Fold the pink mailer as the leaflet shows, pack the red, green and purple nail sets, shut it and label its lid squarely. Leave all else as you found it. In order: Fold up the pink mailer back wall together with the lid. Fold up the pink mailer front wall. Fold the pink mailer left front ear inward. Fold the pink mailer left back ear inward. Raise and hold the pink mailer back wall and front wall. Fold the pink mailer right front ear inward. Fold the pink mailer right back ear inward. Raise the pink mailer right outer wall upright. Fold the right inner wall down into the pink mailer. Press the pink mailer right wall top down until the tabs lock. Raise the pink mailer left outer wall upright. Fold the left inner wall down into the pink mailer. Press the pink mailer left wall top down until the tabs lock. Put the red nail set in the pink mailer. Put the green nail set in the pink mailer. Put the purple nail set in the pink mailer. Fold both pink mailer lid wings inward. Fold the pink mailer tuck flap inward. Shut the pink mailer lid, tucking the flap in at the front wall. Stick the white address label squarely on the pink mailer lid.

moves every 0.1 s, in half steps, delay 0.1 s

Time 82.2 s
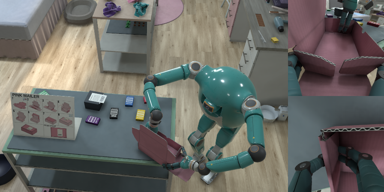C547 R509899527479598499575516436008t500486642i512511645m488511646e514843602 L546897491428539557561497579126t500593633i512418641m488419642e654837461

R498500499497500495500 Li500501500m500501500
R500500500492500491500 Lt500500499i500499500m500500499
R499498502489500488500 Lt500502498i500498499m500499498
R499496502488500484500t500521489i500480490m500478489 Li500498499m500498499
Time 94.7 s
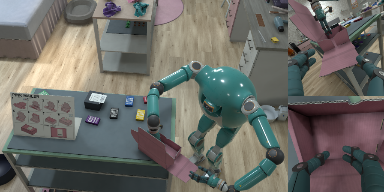C547 R517892508501600499577498436030t500476645i512523647m488523647e524840583 L582895465422513561558552563095t500557646i512445647m488445647e681844460

R500550500 L518510492461506545500t500483499i500512500m500512500
R500536500 L511510494458506545500t500499500i500499500m500499500
R500530500t500499501 L507512498458504543500
R500530500 L502512501456504541500e497518500
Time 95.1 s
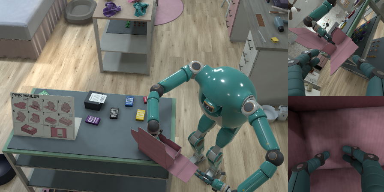C547 R517901508501600498577498436029t500477644i512523646m488523646e524845583 L587896462422505563536585539076t500547646i512453647m488453647e682850461

Rt500498501 L496514502455502543500t500504499e496516502
Rt500502500i500497500m500497500 L494512500456502541500
Rt500506499i500494499m500494499 L497508500467502532500
Rt500511498i500491498m500491498 L497504500484502515500
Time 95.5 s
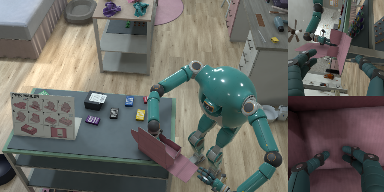C547 R518901508500600499577499436029t500476644i512523646m488522646e524845582 L587898463423501563507599507091t500555645i512447647m488447647e681854462

Rt500512497
L497500497500500500500
Rt500506499i500499500m500499500
Rt500499502i500503502m500504502 L484500510
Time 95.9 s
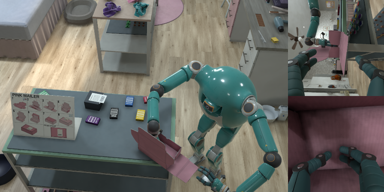C547 R517902508500600499577499436014t500483642i512515644m488514644e524845583 L587899464423500564500600500091t500555645i512447647m488447647e681856462

Rt500496503i500505502m500506502 L457498531
Rt500495503i500506502m500507502 L436496545
Ri500507502m500508502 L434496548
Rt500494503 L438492544497500497500
